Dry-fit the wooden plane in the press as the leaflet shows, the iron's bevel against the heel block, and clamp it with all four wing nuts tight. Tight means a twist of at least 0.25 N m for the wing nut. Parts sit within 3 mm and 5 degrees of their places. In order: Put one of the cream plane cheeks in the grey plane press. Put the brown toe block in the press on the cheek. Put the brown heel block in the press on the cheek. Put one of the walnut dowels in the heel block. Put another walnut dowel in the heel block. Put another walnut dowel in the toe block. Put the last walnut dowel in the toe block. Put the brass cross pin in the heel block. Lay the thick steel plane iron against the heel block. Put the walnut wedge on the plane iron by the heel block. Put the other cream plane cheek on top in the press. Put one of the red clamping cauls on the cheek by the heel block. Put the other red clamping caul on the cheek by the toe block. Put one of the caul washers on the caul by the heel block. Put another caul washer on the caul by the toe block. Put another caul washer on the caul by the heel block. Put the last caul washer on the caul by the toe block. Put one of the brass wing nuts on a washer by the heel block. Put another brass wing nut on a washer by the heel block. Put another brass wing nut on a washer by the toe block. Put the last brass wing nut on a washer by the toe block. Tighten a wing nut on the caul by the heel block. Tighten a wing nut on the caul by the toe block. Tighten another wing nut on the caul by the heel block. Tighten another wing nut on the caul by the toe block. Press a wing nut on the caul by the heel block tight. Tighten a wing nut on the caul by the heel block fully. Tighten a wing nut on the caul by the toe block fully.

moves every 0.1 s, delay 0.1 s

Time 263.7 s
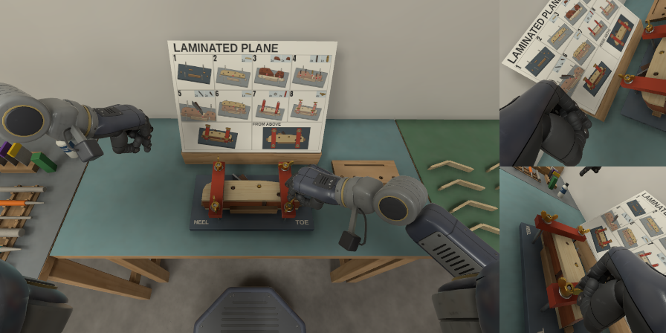C557 R525633318477596515421473555000t521544581i517552626m506544574r490540566l478539560e613599241 L439607337504600504442506419000t521456580i518453624m506457575r490460567l478461560e375536257 E500557

L480490498497487503500e497508487
Ri507469484 L487492498498491502500
L495496498
L501498498500499501500
Ri508468483
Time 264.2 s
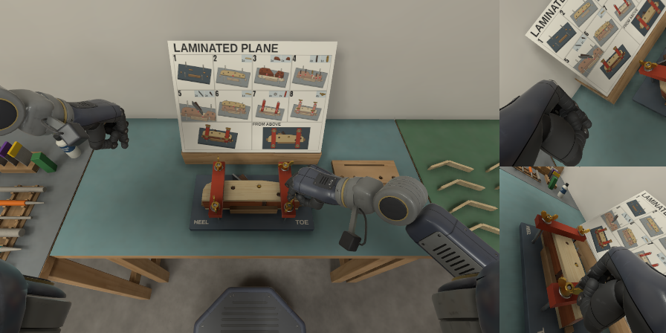C557 R526633318477596515421473555000t521544581i516552626m506544574r490540566l478539560e613599241 L429604337501600500457501410000t521456580i518453624m506457575r490460567l478461560e375537250 E500557

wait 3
L505498498
hold
hold
R511500499
R502500503
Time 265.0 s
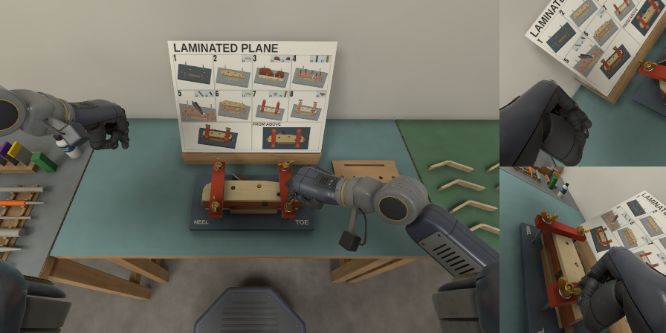C557 R526633318477596515421473555000t521544581i516552626m506544574r490540566l478539560e613599241 L430604337500600500457501410000t521456580i518453624m506457575r490460567l478461560e375537251 E500557

R494497506
R495485505i507472484 L503498499
R501471502500501499500i506476485
R518467498499505497500i505481488
R534470498498509497500i499504502
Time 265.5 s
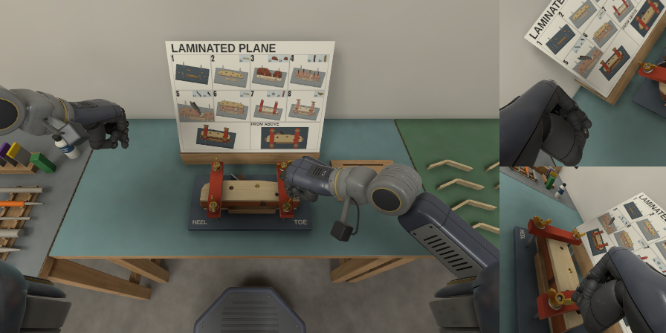C557 R522627321479597515421474556000t521542581i520534618m506544574r490540566l478539560e610601248 L429603337500600501457500410000t521456580i518453624m506457575r490460567l478461560e373537251 E500557

R542475501497513497500i498512505
R543478505496514496500i498513506
R542481508495515495500i499508504
R541484509494516495500i499505502
R540486510494517496500
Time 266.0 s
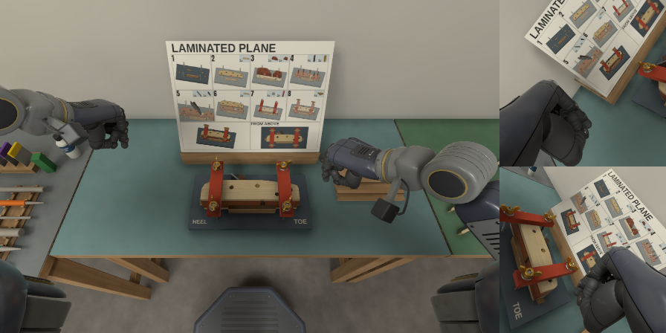C557 R544613323489599513435484574000t521544581i518546624m506544574r490540566l478539560e616592243 L429603338500600501457501410000t521456580i518453624m506457575r490460567l478461560e373537251 E500557

R539486510495516496500
R538486509495516496500e510479504
R536486509495515497500e510478504
R530488508495513498500
R522492506496509498500
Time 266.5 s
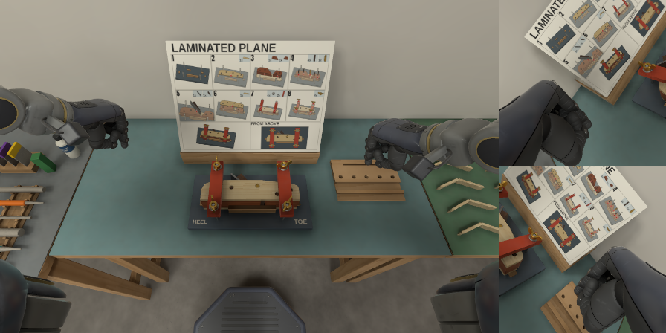C557 R565606329498600504460496592000t521544581i517548625m506544574r490540566l478539560e621582244 L429603338500600501457501410000t521456580i518453624m506457575r490460567l478461560e373537251 E500557

R511496502498505499500
hold
R500499499
hold
hold
hold
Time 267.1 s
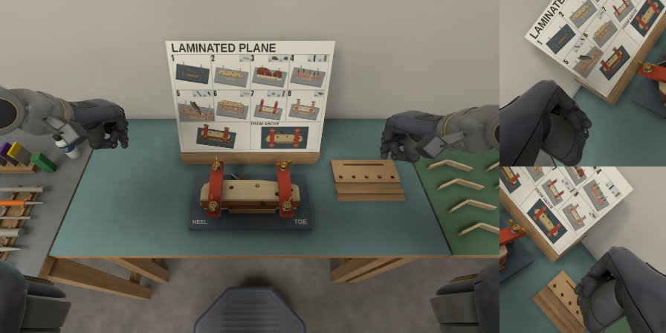C557 R571603330500600500469500595000t521544581i517548625m506544574r490540566l478539560e622578245 L429603338500600501457501410000t521456580i518453624m506457575r490460567l478461560e373537251 E500557

R501500499 L499500499
R502500499 L497501500
R502500499 L497501500
L498500499
R501499499
L500499499
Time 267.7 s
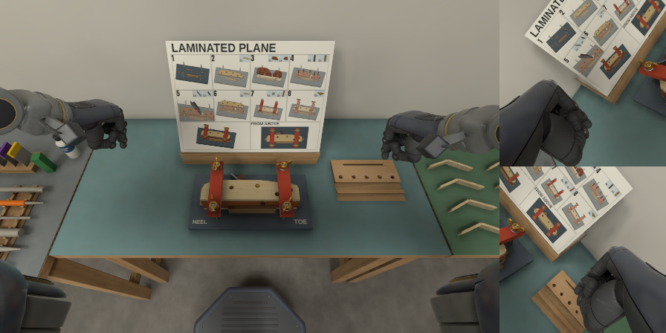C557 R572604330500600500469500595000t521544581i517548625m506544574r490540566l478539560e622579245 L428604338500600500457500410000t521456580i518453624m506457575r490460567l478461560e373538251 E500557

hold
R500500499 Lt500500502i499496501
Lt499502518i498482504m499499511r500501504l500500501
Lt496519538i500468504m498488532r499499524l501503514
Lt495542541i501451499m498459547r498473550l499490539
Lt495553525i504459496m499445539r498445551l494457547
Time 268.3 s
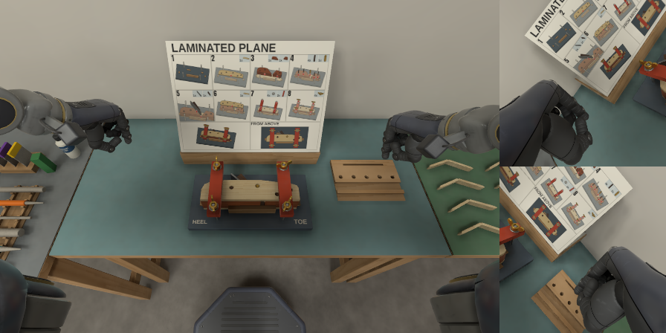C557 R572604330500600500469500595000t521544581i517548625m506544574r490540566l478539560e622579245 L428604338500600501457501410006t519463608i516430629m505453596r490462581l478464568e373538251 E500557

Lt497538508i504472496m500454519r498436530l493435528
Lt499520498m500472503r499456506l495445505
Lt500508498m500487499r500481498l500476496
Lr500493498l501493497
Ll500496498
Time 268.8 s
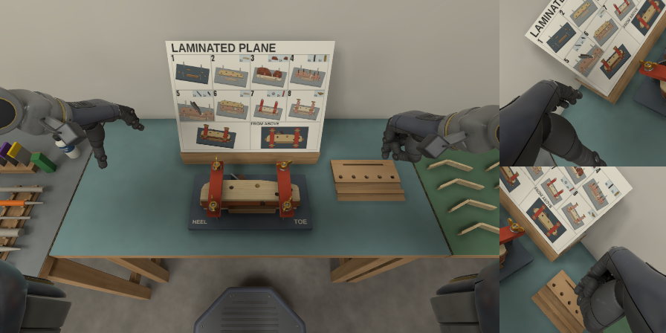C557 R572604330500600500469500595000t521544581i517548625m506544574r490540566l478539560e622579245 L428604338500600501457501410096t515511623i521395624m504395625r487395622l472400605e373538251 E500557

Rt500501504i499505502m500500502
Rt499496522i499521504m499501515r500498508l500499502
Rt496476540i500541503m498515536r499505532l501497518
Rt495452539i501550499m498547547r498536553l498516543
Rt495448521i503540496m499559534r498564546l494551545
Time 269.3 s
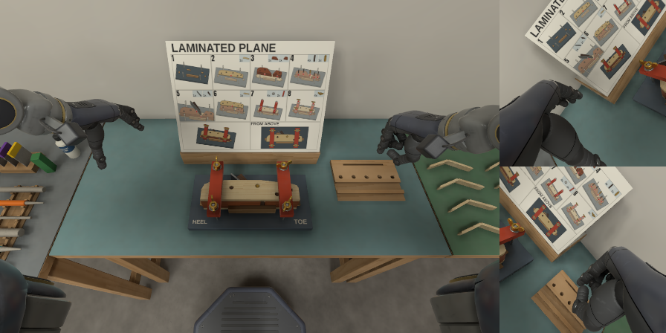C557 R572604330500600500469500595031t518524620i517584629m504557611r489545599l478536580e622579245 L428604338500600501457501410096t515513623i521395625m504394625r487393621l472396602e373538251 E500557

Rt498466504i505522495m500541516r499561523l492564525
Rt499484497m500521501r499531503l496547503
Rm500509499r500513498l500523493
Ri500501500m500507499l501509495
hold
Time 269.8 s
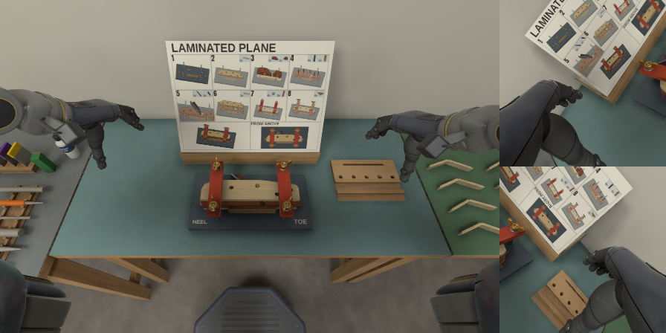C557 R572604330500600500469500595096t515488623i521606624m504605625r488606622l472601604e622579245 L428604338500600501457501410096t515513623i521395625m504394625r487393621l472396602e373538251 E500557

hold
hold
hold
hold
hold
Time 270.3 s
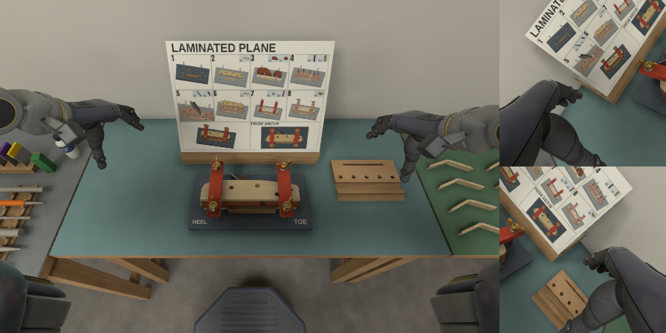C557 R572604330500600500469500595096t515488623i521606624m504606625r488607622l473601604e622579245 L428604338500600501457501410096t515513623i521395625m504394625r487393621l472396602e373538251 E500557

hold
hold
hold
